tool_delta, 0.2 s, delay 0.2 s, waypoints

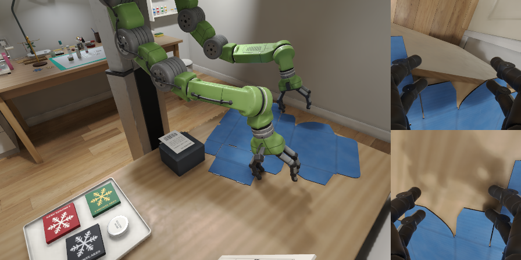R 224 521 463, 33 93 -18, -82 38 42, 89, tips 18 -54 146, 18 51 147, -18 51 147, -18 -54 147. L 427 521 856, 34 92 -18, 82 -38 -43, 92, tips 18 54 147, 18 -54 147, -18 -49 147, -18 54 147. Base. Camera 554, -3 59 81, 100 6 0

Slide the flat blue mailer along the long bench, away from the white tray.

R448520498500500502505t500499500i500504500m500505500r500500499 L550480498501500501501i500500500m500494500r500500500 B500500500
